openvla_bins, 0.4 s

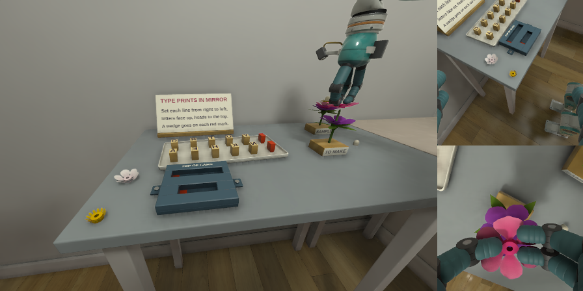R 300 -102 396, 0 90 44, 78 -27 56, 13, tips 0 -16 130, 12 14 131, -12 14 131. L -299 -66 61, 57 40 71, 58 42 -70, 126, tips 0 75 145, 12 -74 147, -12 -74 147. Base. Head -17 26. Camera 208, 0 -90 -44

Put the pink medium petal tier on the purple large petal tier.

128 136 132 128 128 128 0 128 128 128 128 128 128 128 128 128 128 128 128 128 128 128 255 128 128 128 128 128 128 128 128 128 128 128 128 128 128
